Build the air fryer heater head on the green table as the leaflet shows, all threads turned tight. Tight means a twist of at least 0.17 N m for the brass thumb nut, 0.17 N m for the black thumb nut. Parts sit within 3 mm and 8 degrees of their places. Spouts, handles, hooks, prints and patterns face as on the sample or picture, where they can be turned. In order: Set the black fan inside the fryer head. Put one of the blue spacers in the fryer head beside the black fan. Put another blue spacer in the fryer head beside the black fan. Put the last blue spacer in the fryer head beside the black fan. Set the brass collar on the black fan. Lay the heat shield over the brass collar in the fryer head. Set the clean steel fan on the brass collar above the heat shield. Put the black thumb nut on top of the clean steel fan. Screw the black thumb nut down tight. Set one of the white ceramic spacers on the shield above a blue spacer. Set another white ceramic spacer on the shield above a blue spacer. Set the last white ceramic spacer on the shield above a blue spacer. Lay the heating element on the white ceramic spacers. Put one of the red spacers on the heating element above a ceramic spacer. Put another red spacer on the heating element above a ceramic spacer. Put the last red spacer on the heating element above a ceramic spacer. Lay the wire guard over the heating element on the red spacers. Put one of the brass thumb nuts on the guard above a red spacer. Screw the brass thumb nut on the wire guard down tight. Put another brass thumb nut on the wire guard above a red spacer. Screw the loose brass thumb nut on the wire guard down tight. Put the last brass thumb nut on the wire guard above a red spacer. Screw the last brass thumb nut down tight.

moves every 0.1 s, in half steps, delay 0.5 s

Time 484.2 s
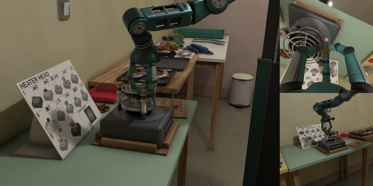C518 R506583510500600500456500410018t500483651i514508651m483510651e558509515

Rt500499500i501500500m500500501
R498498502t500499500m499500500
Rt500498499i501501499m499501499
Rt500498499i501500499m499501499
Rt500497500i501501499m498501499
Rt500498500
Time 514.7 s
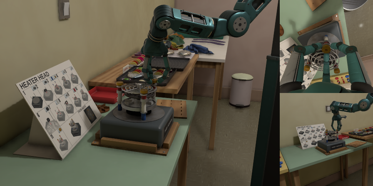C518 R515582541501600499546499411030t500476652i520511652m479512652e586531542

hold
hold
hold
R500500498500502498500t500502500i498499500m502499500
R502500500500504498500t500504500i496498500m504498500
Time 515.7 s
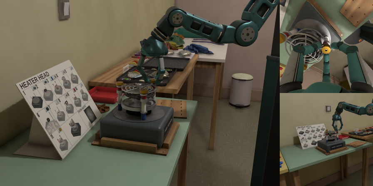C518 R515582541500600500600500496032t500475652i521512652m479512652e596539550

R502500500500586500500t500504498i495497497m506497497
R502502500500604500500t500508496i490495494m510494494
R500502500502608500500t500511495i488493493m513492493
R500500500502608500500
R500498500500608500500
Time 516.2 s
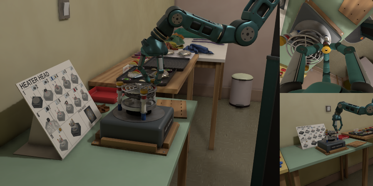C518 R515582541500600500599500488023t500480653i516509653m483510653e596539549

R500498500500608500500
R500498500500608498500
R500498500500606498500
R500498502500600500500
R502498502502564500500
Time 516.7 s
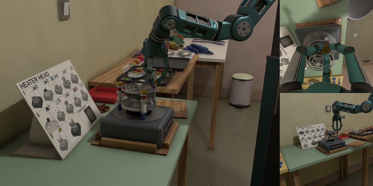C518 R515583541500600500553500415020t500481652i515509652m483510652e588533543

hold
R502498502500504500500
hold
hold
R502498502500496500500t500507497i492495496m509494495
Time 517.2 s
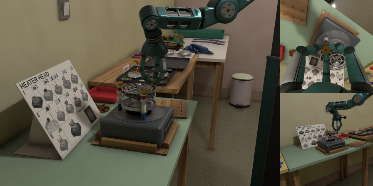C518 R515583541500600499469499405020t500481652i515509652m484510652e572516540

R502500500500492500500t500502499i497498499m503498499
R502500500500484500500t500499500i501500500m499500500
R502500502498470500500t500499500i501501500
R500500500498438500500t500498500i502501500m499501500
R500500500500410500500t500498500i502501500m498501500
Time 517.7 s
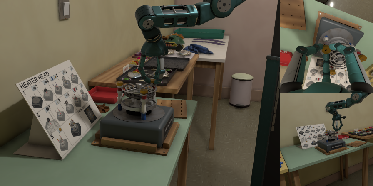C518 R515583541500600500451500413020t500481652i515509652m483510652e570513540

R502500500500398500500t500496500i503502500m497502500
R502500500500396502500
R502500500500394502500
R502500502500394500500i502501500
R500500502500396500500
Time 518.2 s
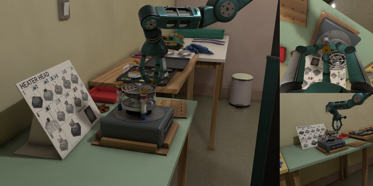C518 R515582541500600499474499403024t500479652i517510652m482511653e574519540

R500502502500396500500
R500502502500396500500t500499500
R500500502500402502500
R498498500498438502500
R500500500498476500500
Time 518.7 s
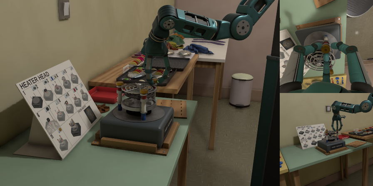C518 R515582541501600500563499423032t500476652i520512652m479512653e589534543

R500500500500496500500
hold
hold
R502500500500502500500t500502500i498499500m503498500
R502500502500504500500t500505500i496497500m505497500
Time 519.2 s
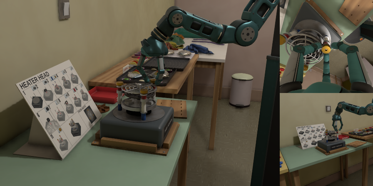C518 R515582541500600500600500495033t500475652i521512652m479512653e596539550

R500500500500506500500
R500500500500506500500t500505500i496497500m505497500
R500500500500508500500t500505500i495497500m505497500
R500500500500516500500t500500501m501499500
R500500500500550498500t500503499i496497498m505497497
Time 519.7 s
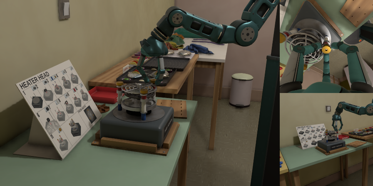C518 R515582541500600500600500496032t500475652i521512652m479512653e596539550

R500502500500586498500t500507496i491495495m510494494
R500502498500604500500t500510495i489494494m513492493
R500500500502608500500t500510495i489494494m513492493
R500498500502608500500
R500498500502608500500
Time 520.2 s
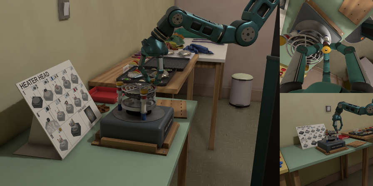C518 R515582541500600500599500488022t500480653i517510653m484510654e596539549

R500498500500608500500
R500498500500608500500
R500498502500608500500
R500498502500600500500
R502498502502564498500
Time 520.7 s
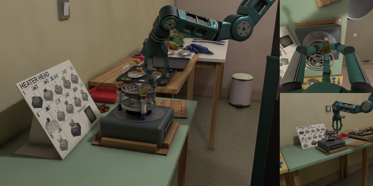C518 R515583541501600500554499416020t500481652i515509652m484509653e587533543

hold
R503498504500504500500
hold
hold
hold
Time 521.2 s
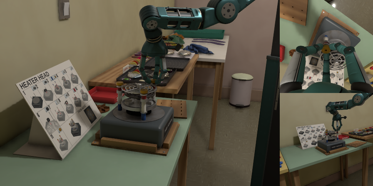C518 R515583541500600500461500408020t500481652i516509652m484509653e572517540

R500498502498496500500t500507497i492495496m509494495
R500498502498492500500t500502499i497498499m503498499
R500500502500484500500t500499500i501500500m499500500
R500500500500470500500m499501500
R500500500498438500500t500498500i501501500m499501500
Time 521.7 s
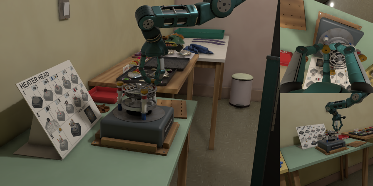C518 R515583541500600501451501413020t500481652i516509652m484509653e569513540

R500500500498410502500t500498500i502501500m498501500
R502500500500398502500t500496500i503502500m497502500
R502500500500396502500
R502500500500394500500t500498500i503502500m497502500
R500502500500394500500
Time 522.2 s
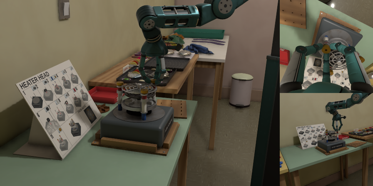C518 R515582541501600500461500408023t500479652i517510653m483510653e571515540

R500502502500396500500
R500500502500396502500
R502500502500396502500
R502500502500402500500
R500500502500438500500
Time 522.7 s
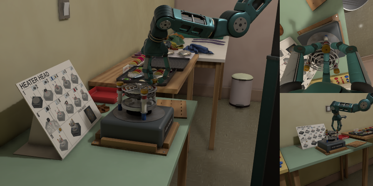C518 R515582541501600499547499412031t500475652i521512653m480512653e586532542

R498500500500476502500
hold
hold
R502500500498502498500t500502500i497498499m504498499
R502500500500504498500t500505500i495497499m506497499
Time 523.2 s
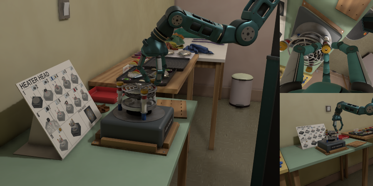C518 R515583541501600500599499486033t500475652i522513653m478512653e596539549

R500500500500506500500
R500500500500506500500t500505500i496498500m504497500
R500500500500508500500t500499500i496498500m504498500
R500500500500516500500t500502499i498499499m502499499
R502500500500550500500t500506498i494496497m506496497
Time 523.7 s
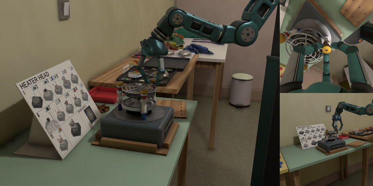C518 R515583541500600500600500496032t500476652i522512653m479512653e596539550

R500500500500586498500t500510496i490494494m510494494
R500500500500604498500t500511495i489494494m512493493
R500500500502608500500
R502500498502608500500t500509496
R502498498502608500500
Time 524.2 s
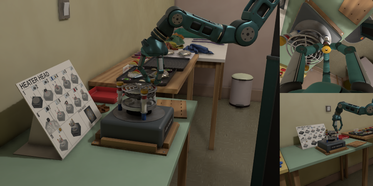C518 R515582541500600500599500488023t500479653i517510653m484509653e596539549

R500498498500608500500m511493494
R500498498500608500500
R500498500500606498500
R500498500500600498500
R502498500502564500500
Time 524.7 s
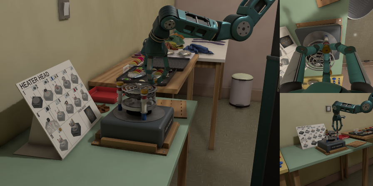C518 R515583541500600499553499415020t500481652i516509651m484509652e587533543

R502498500502524500500
hold
hold
R502498500498498500500t500507498i493496497m509495496
R500498500498494500500t500502499i498499499m503498499
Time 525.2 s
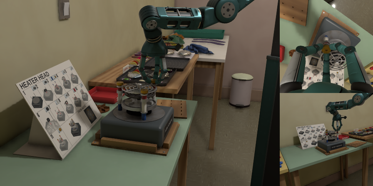C518 R515583541500600499461500408020t500481652i516509651m484509652e571516540

R500498500500484500500t500499500i501500500m499500500
R502498500500470500500t500499500i501501500
R502500498500440500500t500498500i501501500m498501500
R500500498500412500500t500498500i502501500m498501500
R502500498500398500500t500497500i502501500m498501500
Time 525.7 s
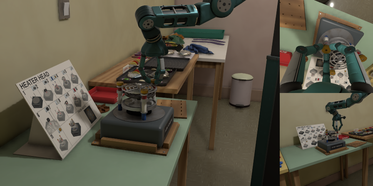C518 R515583541500600500452500412020t500481652i516509651m484509652e570514540

R502500502500396502500m498501500
R502500502500396502500i502501500m498501500
R502500502500396500500t500499500m498501500
R500500502500394500500i502501500m498501500
R500502502500394500500
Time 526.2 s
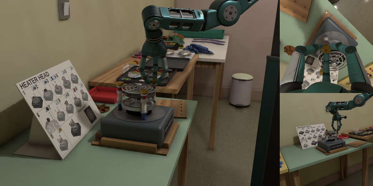C518 R515583541501600499483500401025t500478652i518510652m482510652e577522540

R500500500498396500500
R500500502498402502500
R500500502500438502500
R500500500500476500500
R500500500500496500500
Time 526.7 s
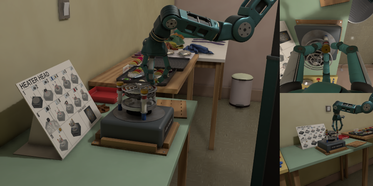C518 R515582541501600500577499436031t500476652i521512652m479512652e591536545

R500500500
Rt500503500i499499501m502499500
R500500500500502500500t500505500i497498501m504498500
R500500500500504500500t500505500
R500500500500506500500t500505500i495497500m504498500
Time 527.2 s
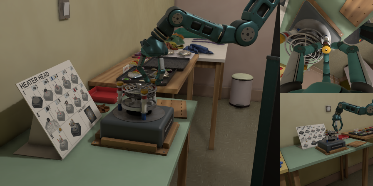C518 R515582541500600500600500496033t500475652i521512652m479512652e596539550

R500500500500506500500t500505500i495497500m504498500
R502500500500508500500t500501500i495497500m502499500
R502500500500516500500t500502499i497498499m503498499
R502502500500550498500t500506497i492496496m507496496
R500502498500586498500t500510495i489494493m511493494
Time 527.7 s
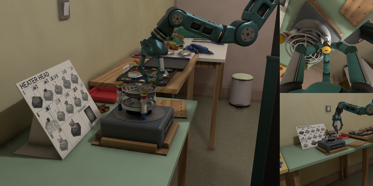C518 R515583541500600500600500495026t500480652i519511653m481511652e596539550

R500500498502606500500t500509496i491495495m509494495
R500500498502610500500t500510496i490494495m510494495
R500500498500608500500i489493494m511493494
R500498498500608500500t500511495m511493494
R500498500500610500500m511493494
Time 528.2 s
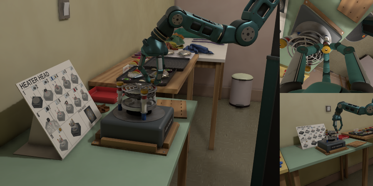C518 R515583541500600500597500476022t500481653i516509653m483510653e595539548

R500500498500610500500m511493494
R500498498500608498500
R500498500500600498500
R502498500502564500500
R502498500502526500500
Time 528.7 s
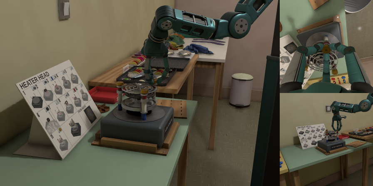C518 R515583541500600499535499406020t500482652i516509652m484509652e584530542

hold
hold
R502498500498496500500t500508497i491494496m508494496
R500498500498494500500t500503499i497498499m503498499
R500498500500484500500t500499500i501500500m499500500
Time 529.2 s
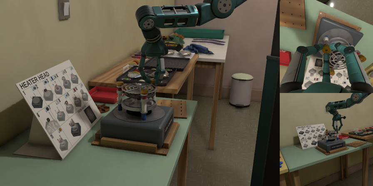C518 R515583541500600500452500413020t500482652i516509652m484510652e570513540

R502498498500470500500t500499500i501501500
R500500498500440500500t500498500i501501500m498501500
R500500500500412500500t500498499i502501499
R502500500500396502500t500496500i504502500m496502500
R502500500500394502500t500496499i504502499
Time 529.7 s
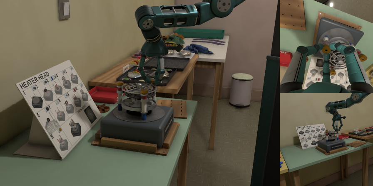C518 R515583541500600500451500413021t500481653i516509653m483510652e569513540

R502500502500394500500t500497500i503502500
R500500502500394500500
R500502502500394500500
R502502500500394500500
R502500500498394500500
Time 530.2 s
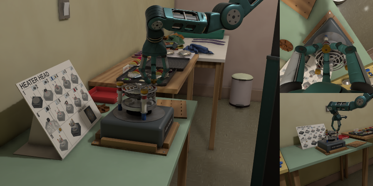C518 R515583541500600500509500400028t500478652i519511652m481511652e580526540

R500498502498402502500
R498498502500438502500
R500500502500476500500
R500502500
R500502500500500500500
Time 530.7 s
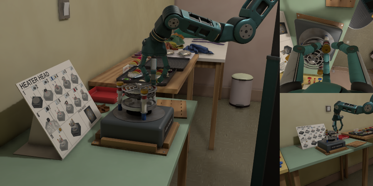C518 R515583541501600500587499451033t500475652i522512652m478513652e593537546

hold
Rt500503500i498499500m502499500
R502498500500502500500t500505500i496498500m504498500
R500500500500504500500t500505500
R500500498500506500500t500505500i496498500m504498500
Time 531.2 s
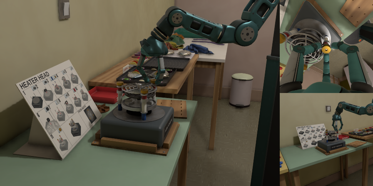C518 R515582541500600500600500496034t500475652i522513652m478513652e596539550

R500500498500506500500t500505500i496498500m504498500
R500500500500508500500t500501500i498499500m504498500
R502500500500516500500t500499500i500500499m504498500
R502500500500550498500t500504498i496497498m504498498
R500500500500586498500t500509497i491495496m507496496
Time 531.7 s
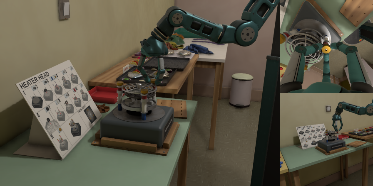C518 R515583541500600500600500495027t500479652i519511652m481511652e596539550

R500500500502604500500t500512495i488493495m510494494
R500500500502608500500t500512495i488493494m511493494
R500500500500610500500
R500500500500610500500
R500500500502608500500i489493495
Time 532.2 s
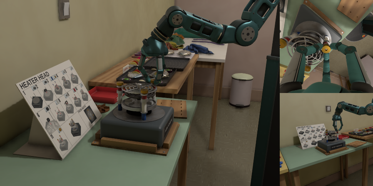C518 R515582541501600499597499476023t500479653i518510652m484509653e595539548

R500500500502608500500
R500500500500610500500
R500498500500602500500
R502498502500564498500
R502498502500524498500
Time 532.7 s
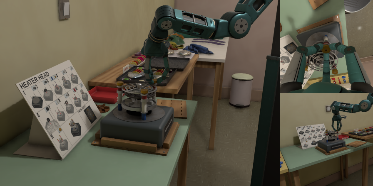C518 R515583541500600499535499406020t500481653i516509652m485509652e584530542

Rt500510495i491494495m509494495
Rt500511495i490493494m510493494
Rt500509497i492494496m508494496
R502500500500498500500t500503499i497498499m503498499
R500500500500494500500t500499500i501500500m499500500
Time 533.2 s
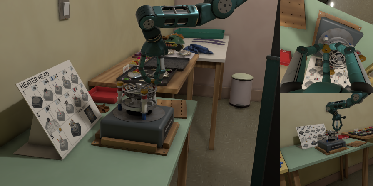C518 R515583541500600500451500413020t500481653i516509652m485509652e570514540

R502500500500484500500t500498500i501501500
R502500500500470500500t500498500i502501500m499501500
R500500500500440502500t500498500i502501500m498501500
R500500498498410502500t500496500i504502500m496502500
R502500498500396500500
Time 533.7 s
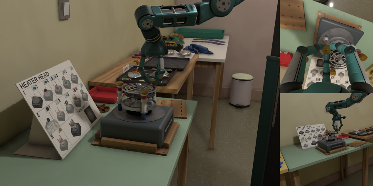C518 R515583541501600500450500413021t500481653i516510652m484509652e569513540

R502500500500394500500
R502500502500394500500
R500500502500394502500
R500500502500394502500
R502500502500394500500
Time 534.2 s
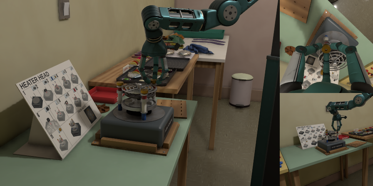C518 R515583541500600499490499400027t500477653i519511653m481511652e577522540

R500500502500394500500
R500500502500402502500
R498500502500438502500
R500500500
R500500500498496500500
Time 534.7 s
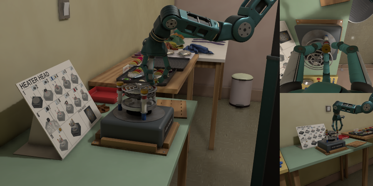C518 R515583541501600500576499435033t500475653i522513653m479512653e591536545

hold
hold
R500500500500502500500t500504500i497498500m503498500
R500500500502506500500t500506500i495497500m505497500
R500500498502506500500t500506500
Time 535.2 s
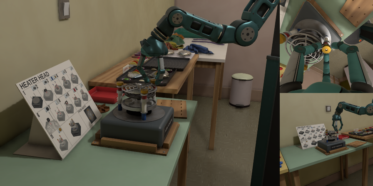C518 R515582541500600500600500496033t500475653i522513653m479512653e596539550

R500500498500506498500t500506500i495497500m505497500
R502500500500508498500t500502500i495497500m505497500
R502500500500516500500t500503499i498499499m502499499
R502502500500550500500t500507496i493496496m506496496
R502502500500586500500t500511495i489494494m511494494
